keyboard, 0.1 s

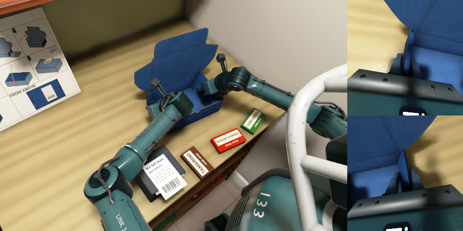R 209 714 669, -31 79 53, 85 -1 53, 31. L 25 730 554, -31 81 50, 86 1 51, 22. Base. Camera 758, 10 80 59, 99 -13 0

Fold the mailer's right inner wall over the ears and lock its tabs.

R> d5 f1 w2 i1 l2 x10
